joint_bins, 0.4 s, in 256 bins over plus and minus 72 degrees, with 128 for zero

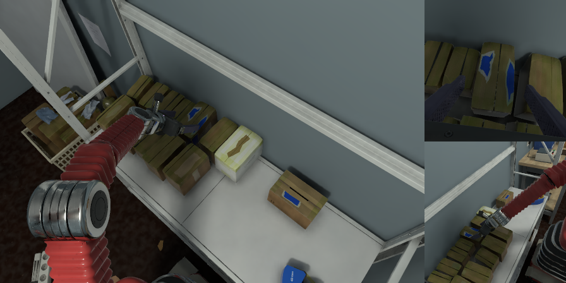R joints -41 39 91 -56 27 82, 661 419 171, 64 6 -76, 10 -100 0, 105. Camera 307 -139 1095, 33 38 -86, 66 -75 -8

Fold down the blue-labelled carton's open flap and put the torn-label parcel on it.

130 134 123 127 126 128 210
